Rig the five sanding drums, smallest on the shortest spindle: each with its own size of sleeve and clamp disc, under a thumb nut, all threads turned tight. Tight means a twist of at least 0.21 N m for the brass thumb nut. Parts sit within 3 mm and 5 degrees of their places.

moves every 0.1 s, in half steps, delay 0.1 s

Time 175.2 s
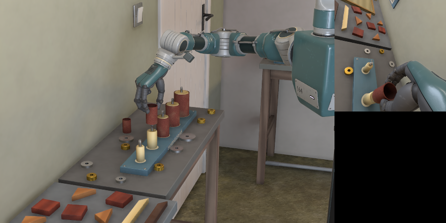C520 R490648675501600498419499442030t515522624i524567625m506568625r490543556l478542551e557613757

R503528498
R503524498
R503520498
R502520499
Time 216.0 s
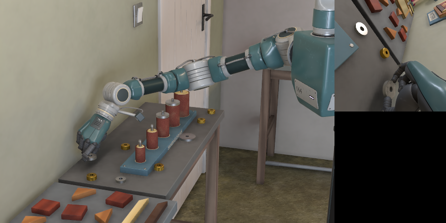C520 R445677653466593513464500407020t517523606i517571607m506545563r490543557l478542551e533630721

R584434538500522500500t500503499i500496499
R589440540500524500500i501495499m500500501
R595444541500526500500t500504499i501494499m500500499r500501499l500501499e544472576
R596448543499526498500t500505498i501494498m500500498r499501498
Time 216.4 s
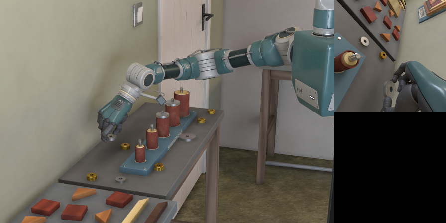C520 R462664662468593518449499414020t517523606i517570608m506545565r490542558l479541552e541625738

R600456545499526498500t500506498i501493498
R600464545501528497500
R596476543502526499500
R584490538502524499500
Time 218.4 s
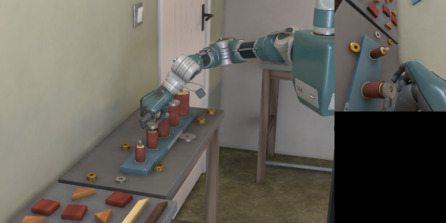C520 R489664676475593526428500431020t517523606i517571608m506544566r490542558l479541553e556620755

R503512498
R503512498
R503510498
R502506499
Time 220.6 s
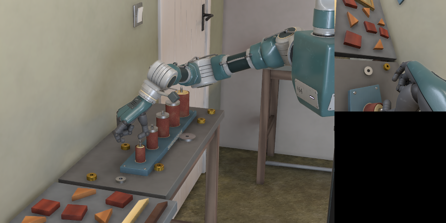C520 R473666634496600505412499453027t516517607i516576608m506544574r490541565l478539559e533634717

R473578437488512496500
R483580456492510498500
R492566479r500500501e507522477
R499544494498502501500
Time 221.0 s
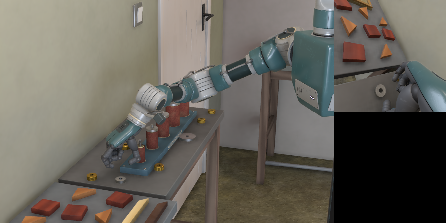C520 R469680624500600500409500459027t516517607i516576608m506544574r490540565l478539560e533640707

R501520502
R503508501500500500500
hold
hold
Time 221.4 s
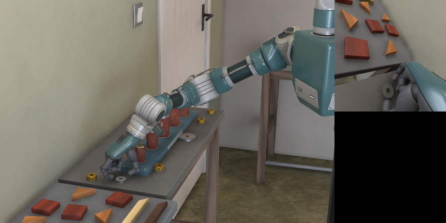C520 R469684624500600499409500460027t516517607i516576608m506544574r490540566l478539560e534641707

R502502499t500503500i500497500
R502508499t500503499i500497499r500500499
R502514499i500498500r500499500
R503514498i500498499r500500499
R503510498t500503499i500496499m500500498r500500498l501501498
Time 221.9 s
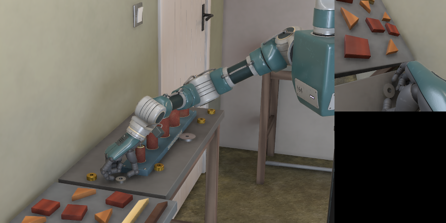C520 R469686624500600499409499460023t516520606i516573607m506544574r490540566l478539560e534642706

R503506498t500499500i500499500m500500501r500501500l501500500
Rt500501500i500498500m500500499r500500499l501500500
Rt501499501i500502501m500500501r500500501l500500501
R502500499
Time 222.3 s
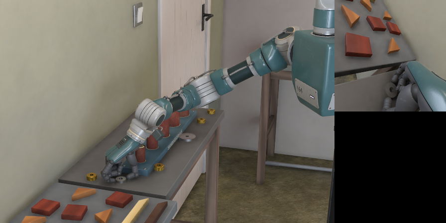C520 R469687624500600499409499460022t517521606i517572607m506544574r490540566l479539559e534642706

hold
Rt500503500i500497500
Rt500505500i500495500
R503502501
Rt500503500i500495500
Rt500498500i500500501
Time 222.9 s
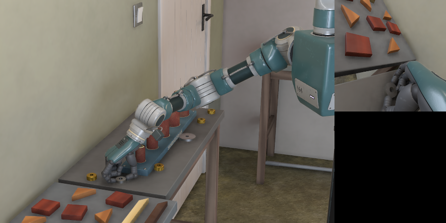C520 R469687624500600499409499459015t517525607i517567607m506544574r490540566l479539559e534642706

R502502499t500500499i500498499m500500499
Rt500503498i501496498m500500497r500500497l500500498
Rt500506498i501495498l501500497
Rm500500497r500500497
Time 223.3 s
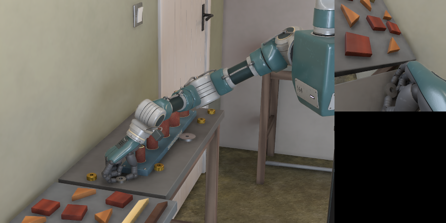C520 R469687624500600499409499460015t517525606i518567607m506544572r490540564l479539558e534642706

Rt501505499i501494499m500500497r500500497l501501497
Rm500500497r500500497
R503500498m500500497l500500498
R503492498t500505498m500500497r500500497l500500498
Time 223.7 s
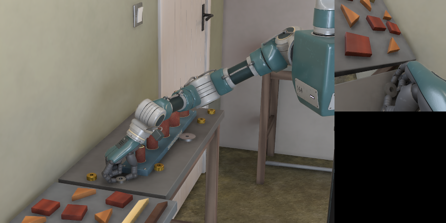C520 R469687624500600499409499460014t518526606i518567607m506544568r490540560l479540555e534642706

R504482500
R505460504500498500500m500500497r500501497l500501498
R510440513500494500500
R518422529500488500500
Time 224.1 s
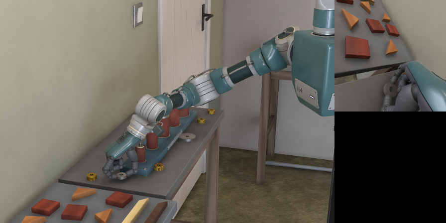C520 R470680625500600499409500458014t518526606i518567608m506544565r490541557l478540552e534640708

R528416546500480500500i501493497m500501498r500501499l500501499
R537420564500474500500
R542428573500470500500
R544446576500468500500r499501499e529462590
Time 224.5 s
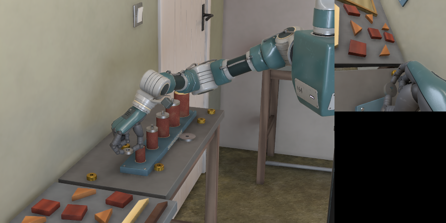C520 R476665637499600499417499444015t518526606i518567608m506545563r490542557l478541551e536633723

R542466573500470500500
R529492552500478500500
R518512526502488499500
R509514506
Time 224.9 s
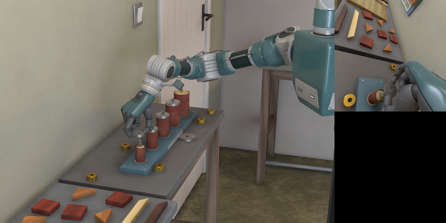C520 R481662649499600499427499431015t518526606i518567608m506545563r490542556l478542551e541629736

R503506501499498498500
hold
R502498499500500500500
hold
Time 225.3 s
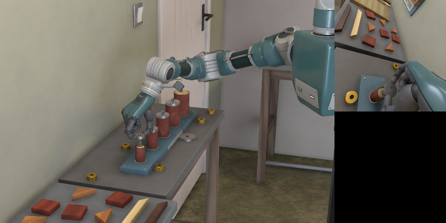C520 R482662649500600499428499431015t518526606i518567608m506545563r490542556l478542551e542629736

hold
R502500499
R503504501499500503500
R504508500
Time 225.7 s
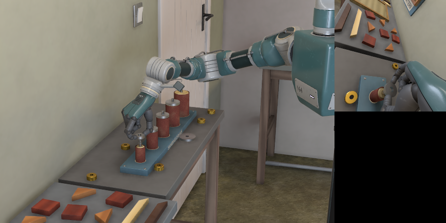C520 R481663649499600499428499431015t518526606i518567608m506545563r490542556l478542551e542630736

R504510500
R502512499
R502512499
R503512498
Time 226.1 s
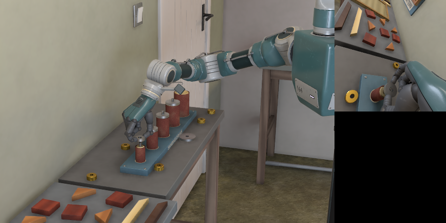C520 R482665649499600499428498431015t518526606i518567608m506545563r490542556l478542551e543630736

R503510498
R502510499
R502510499
R503512498501500502500
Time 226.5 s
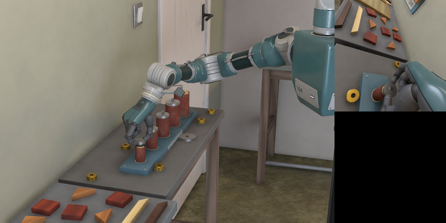C520 R482668649498600499428498431015t518526606i518567608m506545563r490542556l478542551e543631736

R503512498
R503510498
hold
hold
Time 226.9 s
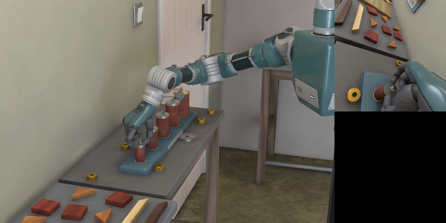C520 R482670649498600499428498431015t518526606i518567608m506545563r490542556l478542551e544632736

R502498499t499503499i500495498
R502496499t500501500i500498500
R502494499t500499500i500501500
R502494499t500498500
R502490499t500498500i500502500
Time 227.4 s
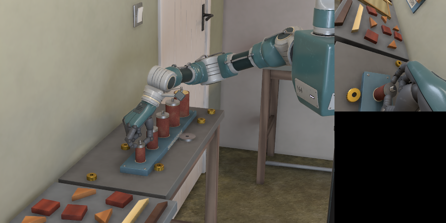C520 R482669649498600499428498431016t518525607i517568608m506545563r490542556l478542551e543632736

R502482499t500497500i500502500
R503468498t499494500i499506500m500500502r500499501l500499501
R503456498t498493500i499508499m500499506r501497503l500499504
R503448498r500498506l500499503
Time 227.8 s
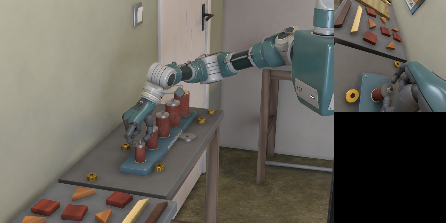C520 R482663649498600499428498431025t517519607i517574608m506544565r490541557l478541553e542630736

R502450499m500500506l501498504
R502466499t500499500i500501500m500500506r500500503l501499504
Rr500500502l501499504
Rm500500503r500500502l500500502
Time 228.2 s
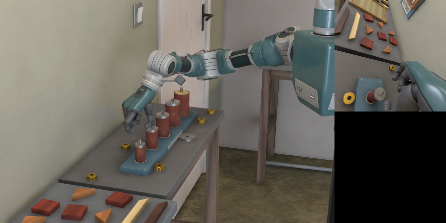C520 R482657649498600499428498431029t516517607i516577607m506544572r490540562l478539557e541628736

Rr500500502l500500502
Ri504494503m500500501r500500502
hold
Ri504494503
Ri501493503
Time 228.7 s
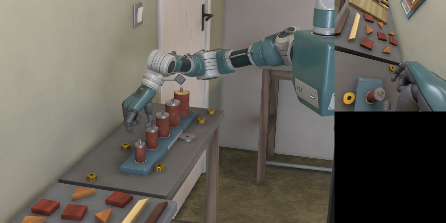C520 R482657649498600499428498431026t516516607i520572610m506544574r490540565l478539560e541628736

Ri501495503
Ri500498503
Ri500502503
Ri500503503
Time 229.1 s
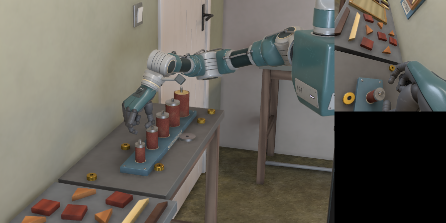C520 R482657649498600499428498431025t516516607i521570616m506544574r490540565l478539560e541628736

Ri500503503
Ri500504503
Ri500504503
Ri500504503
Ri500504502
R503496498i500504502
R504482500i500504502
R510468508498500501500i500504502
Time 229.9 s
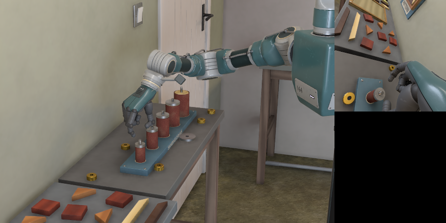C520 R482656649498600499428498431029t516516607i521577621m506544574r490540565l478539560e541627736

R528460535497500502500i500504502
R548464564494500506500i500504502
R562480587492500507500i500504502
R569500594492498507500i500505501
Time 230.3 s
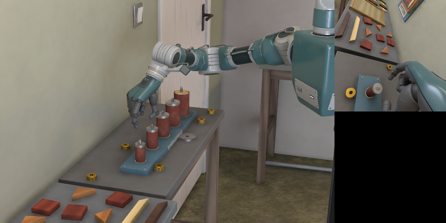C520 R488649658495600496428493431032t516516607i521583624m506544574r490540565l478539560e551622749

R569516594492498507500i500505501
R566524591492500507500i500505501
R565532589492500507500i500504501
R564538587492500507500i500505501
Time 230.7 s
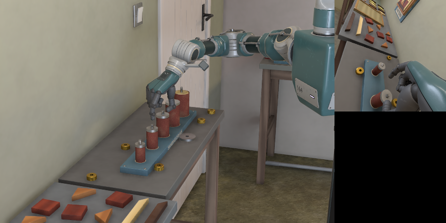C520 R502654680489599490429485431035t516516607i521590625m506544574r490540565l478539560e575605768

R563546586491500505500e597376525
R559550581491500505500i500502500e578394509
R546546568492500507500
R537542550496500505500
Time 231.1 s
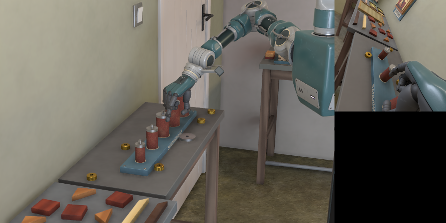C520 R513662695485598485430479432037t516516607i521593626m506544574r490540565l478539560e591583771

R531542540498500504500e523490500
R526544536497500502500e534524510
R522546529497500502500e539550514
R520548521497500502500e536558513
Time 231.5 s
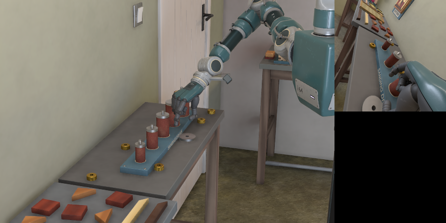C520 R519671705483597482430475432037t516516607i521593625m506544574r490540565l478539560e597585772

R518548515498500504500e528556509
R513542506e515544505
R507532500500498500500
hold
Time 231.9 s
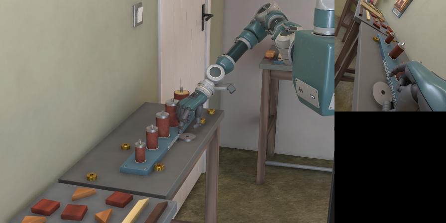C520 R521680708481596481431473433037t516516607i521593625m506544574r490540565l478539560e601594773

hold
hold
R500504500503500501500
R498510501
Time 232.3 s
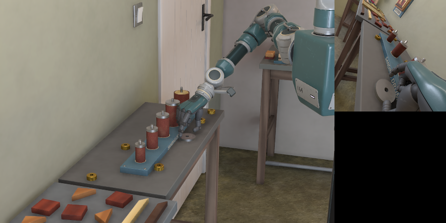C520 R521682708481596481431474432037t516516607i521593625m506544574r490540565l478539560e601594773

R499512498
R500510496
R501508497
R501506497
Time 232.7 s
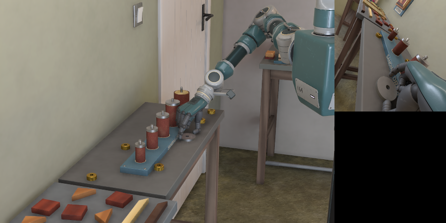C520 R521685709481597482432474432037t516516607i521593625m506544574r490540565l478539560e600596773

R501502497
hold
hold
Ri500492500
Ri500484500
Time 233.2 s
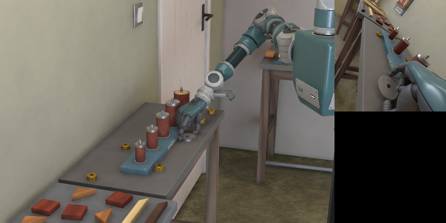C520 R521685709481597482431474432036t516517607i521592625m506544574r490540565l478539560e600596773

Ri500484500
Ri500486500
Ri500485499
Ri500484498
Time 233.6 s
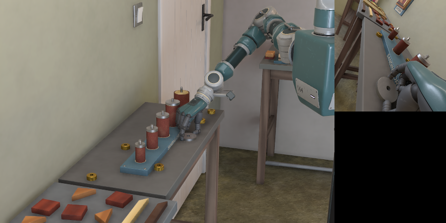C520 R521685709481597482432474432032t516516607i522582626m506544574r490540565l478539560e600596773

hold
hold
Ri499486498
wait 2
R502494496
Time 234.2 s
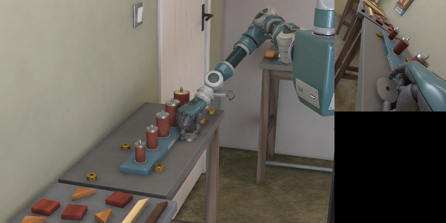C520 R521685709481597482432474432032t516515607i522580626m506544574r490540565l478539560e600596773

R503482498
R501462497
R502440496
R501420495502500499500
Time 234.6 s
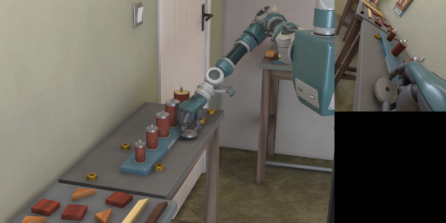C520 R521678709481597482431474432032t516514608i522579626m506544574r490540565l478539560e602592773

R502406499502502499500
R501402513500506500500
R499406533500512500500
R496422559500518500500
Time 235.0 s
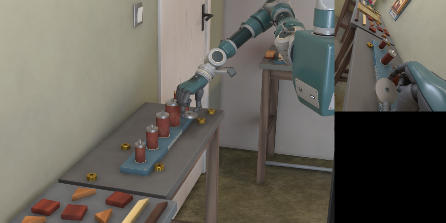C520 R521659713481597483428475435032t516514608i522579626m506544574r490540565l478539560e611581772

R492440580500526500500
R490454595498530501500
R490464599498532501500e547490488
R491472601501532502500e535488488
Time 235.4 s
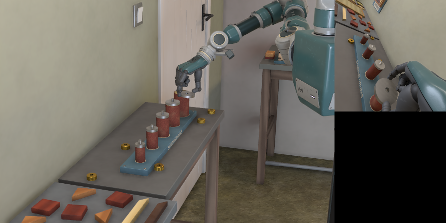C520 R519649731478597487417474451032t516514608i522579626m506544574r490540565l478539560e623578769

R491480601501532502500e524490490
R491492594500530500500e516498495
R491504582500526500500
R494514555502518499500
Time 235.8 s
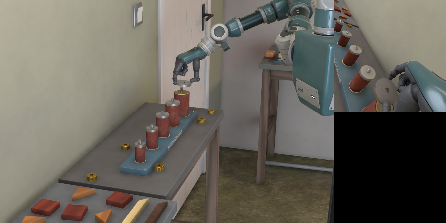C520 R517647753475596492408474471032t516514608i522579626m506544574r490540565l478539560e627577768

R496516528
R500512507502504499500
hold
R501500497501500502500
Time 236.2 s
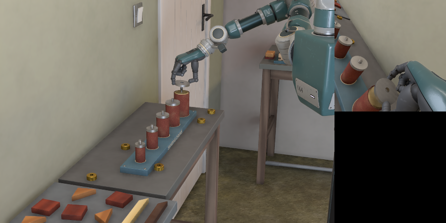C520 R516649755475597493407474473032t516514608i522579626m506544574r490540565l478539560e626577768

hold
hold
hold
R500498496
R500500496499500494500
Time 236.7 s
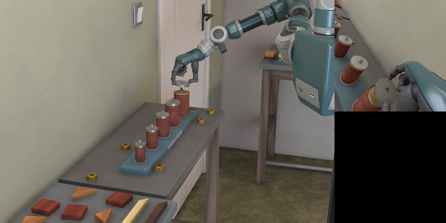C520 R516650756474596493408474473032t516514608i522579626m506544574r490540565l478539560e627577768

R495504496497500483500
R493508497495500480500
R495510499496500486500
R499510498
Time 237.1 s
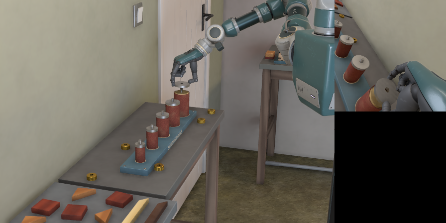C520 R516651755485598491405483473032t516514608i522579626m506544574r490540565l478539560e621575768

R501510497
R502510496
R501510497
R501510497
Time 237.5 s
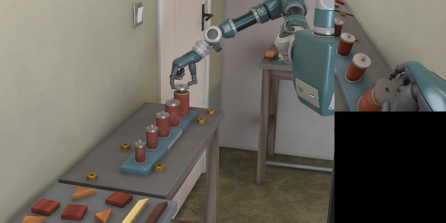C520 R516653755485598491405483473032t516514608i522579626m506544574r490540565l478539560e620576769

R499510498
R501512497
R501512497
R501510497
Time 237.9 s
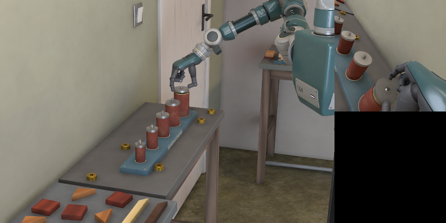C520 R516656755485598491405483473032t516514608i522579626m506544574r490540565l478539560e620577769

hold
hold
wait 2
Rt500501500i500509500
Ri500516499
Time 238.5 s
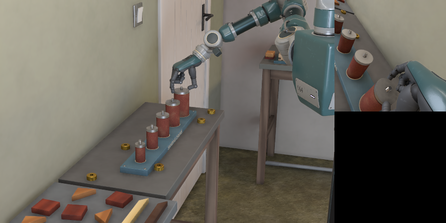C520 R516657755485598491405483473032t516514608i522580626m506544574r490540565l478539560e619577769

Ri500516499
R501500497t500499500i500512499
Ri500502500
Ri500497501
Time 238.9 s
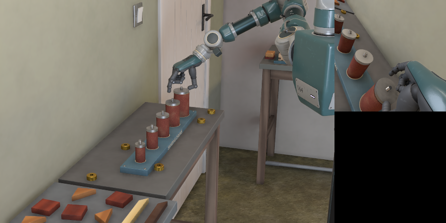C520 R516657755485598491405483473041t516514608i522596625m506544574r490540565l478539560e620577769

hold
hold
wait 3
R499500498
hold
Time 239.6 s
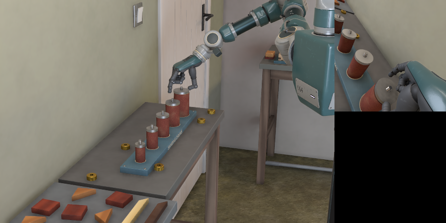C520 R516657755485598491405483473039t516514608i522592626m506544574r490540565l478539560e620577769

hold
hold
R500486496
R500472496
R501458497
